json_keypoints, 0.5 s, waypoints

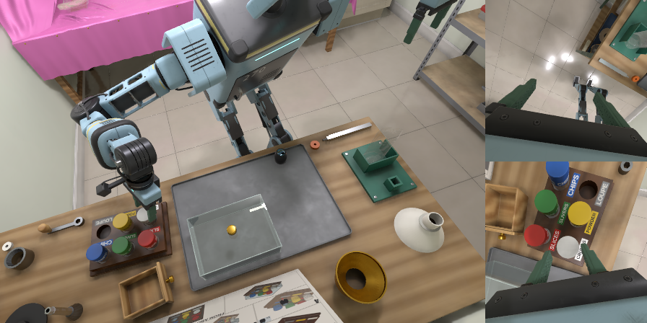R 328 -580 98, 9 -33 -94, -97 -22 -1, 56. L 395 366 282, 0 0 -100, 0 -100 0, 110. Base. Camera 733 -456 769, -47 24 -85, 55 83 -8
{"right": {"points": [317.7, -540.9, 210.9, 365.0, -571.8, 98.4, 291.1, -588.7, 97.5]}, "left": {"points": [394.9, 366.1, 401.6, 394.9, 301.1, 281.6, 394.9, 431.1, 281.6]}, "base": [0.0, 0.0, 0.000]}

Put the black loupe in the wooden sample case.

{"right": {"points": [332.6, -445.7, 224.1, 377.0, -466.4, 108.2, 303.1, -483.3, 107.6]}, "left": {"points": [395.0, 366.2, 401.4, 395.0, 301.2, 281.5, 394.9, 431.2, 281.4]}}
